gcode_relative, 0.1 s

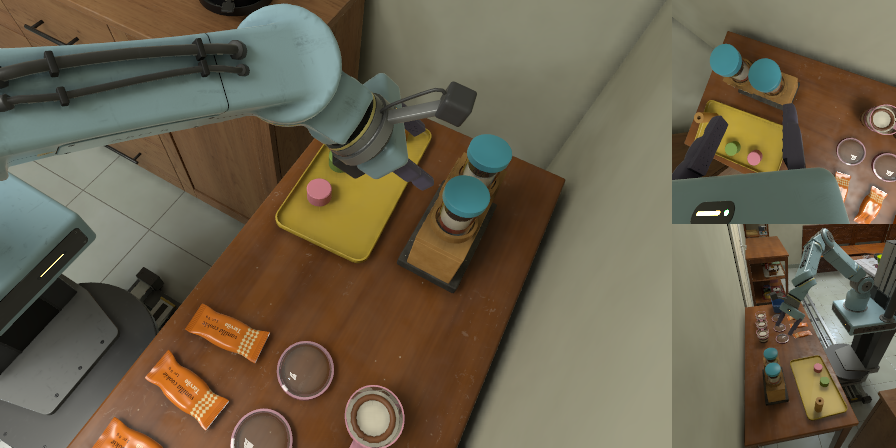R 648 390 267, 61 35 -71, 52 -85 2, 66. Camera 705 91 661, -23 44 -87, 86 51 3

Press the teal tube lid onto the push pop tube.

M2
